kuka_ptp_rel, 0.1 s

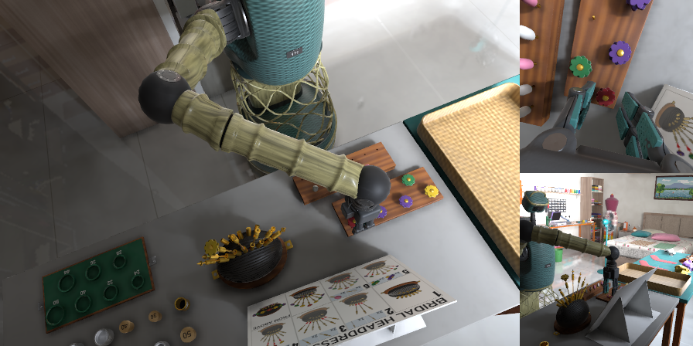R joints 120 25 56 88 -61 -73 -39, 819 -81 68, 0 0 -100, 100 -1 0, 48. Torso joints 430. Base. Camera 1040 -317 1001, -44 4 -90, 35 93 -13

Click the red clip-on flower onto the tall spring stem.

PTP_REL {A1 -0.34, A2 -0.14, A3 -0.41, A4 0.13, A5 -0.21, A6 0.68, A7 0.12}
